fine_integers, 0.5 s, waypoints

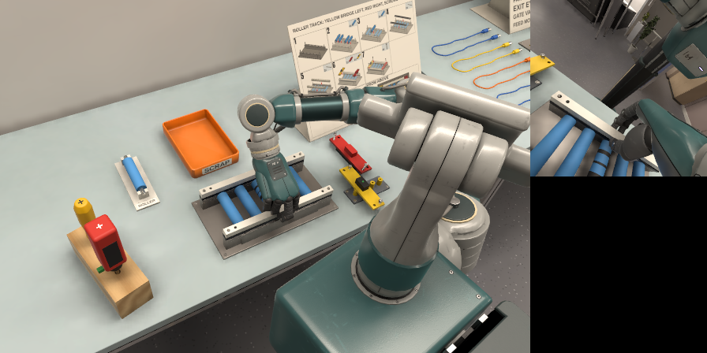R 375 -140 65, 0 0 -100, -99 14 0, 11, tips 15 34 125, 24 60 126, 6 60 125, -10 40 61, -21 40 55. Base. Camera -61 294 865, 50 -43 -75, -61 -79 6
37531,-13971,6460,-20577,23662,-4,1079,1524,3419,12455,2390,5978,12616,598,6018,12526,-978,4031,6080,-2082,3985,5487,0,0,0

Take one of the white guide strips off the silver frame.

37520,-13990,7392,-20575,23653,-7,0,1719,5303,11767,2194,4892,12263,559,5261,12216,-975,4131,5696,-2130,4104,5142,-4,2,-4
